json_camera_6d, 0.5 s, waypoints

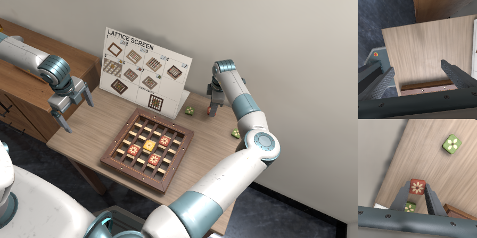R 153 -42 1081, -5 54 84, -11 84 -54, 39. L -393 -11 935, -5 54 84, 42 -75 51, 128. Base. Camera 940, 5 -54 -84
{"right": {"position": [0.153, -0.042, 1.081], "rotation": [0.993, 0.121, -0.019, -0.112, 0.836, -0.538], "gripper": 0.039}, "left": {"position": [-0.393, -0.011, 0.935], "rotation": [-0.904, -0.384, 0.188, 0.424, -0.750, 0.507], "gripper": 0.128}, "base": [0.000, 0.000, 0.000]}

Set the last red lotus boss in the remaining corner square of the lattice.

{"right": {"position": [-0.042, 0.001, 1.009], "rotation": [0.945, 0.301, -0.131, -0.324, 0.787, -0.525], "gripper": 0.029}, "left": {"position": [-0.393, -0.011, 0.935], "rotation": [-0.904, -0.385, 0.187, 0.424, -0.750, 0.507], "gripper": 0.128}, "base": [0.000, 0.000, 0.000]}
